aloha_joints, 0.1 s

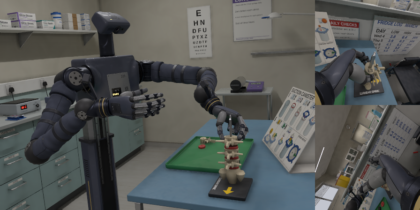R joints 16 41 2 115 -105 33 -101, 578 -237 353, 36 92 17, 93 -35 -9, 96, tips 15 -12 123, 21 106 124, 4 106 125, -13 107 122, -28 104 102. L joints 83 20 -93 80 34 -52 126, 720 -16 177, 35 -60 -72, -87 -49 -1, 39, tips 15 -19 124, 24 -74 126, 6 -73 125, -10 -43 56, -22 -42 50. Torso joints 742. Camera 1306 -936 492, -70 69 -17, 71 70 -7
[1.450, 0.344, -1.626, 1.388, 0.587, -0.901, 2.207, 0.41, 0.015, -0.019, 0.124, 0.024, -0.074, 0.126, 0.006, -0.073, 0.125, -0.010, -0.043, 0.056, -0.022, -0.042, 0.050, 0.274, 0.708, 0.041, 2.008, -1.832, 0.579, -1.761, 1.00, 0.015, -0.012, 0.123, 0.021, 0.106, 0.124, 0.004, 0.106, 0.125, -0.013, 0.107, 0.122, -0.028, 0.104, 0.102, 0.742]

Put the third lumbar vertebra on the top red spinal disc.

[1.442, 0.342, -1.625, 1.385, 0.578, -0.898, 2.210, 0.42, 0.015, -0.018, 0.124, 0.024, -0.076, 0.126, 0.006, -0.074, 0.125, -0.010, -0.043, 0.056, -0.022, -0.042, 0.050, 0.273, 0.708, 0.042, 2.009, -1.832, 0.578, -1.762, 1.00, 0.015, -0.012, 0.123, 0.021, 0.106, 0.124, 0.004, 0.106, 0.125, -0.013, 0.107, 0.122, -0.028, 0.104, 0.102, 0.742]
